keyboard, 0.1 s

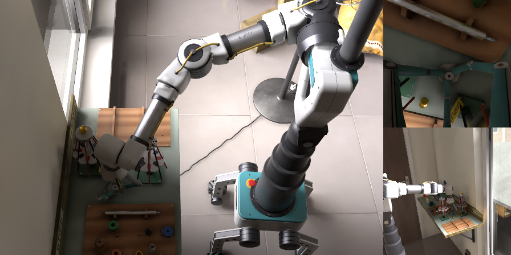R -164 1510 685, 0 100 0, -99 0 14, 18, tips 0 -11 166, 16 9 167, -15 8 167. Base. Camera 1493, 5 84 53, 100 -6 0

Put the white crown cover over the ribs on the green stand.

> r4 x16
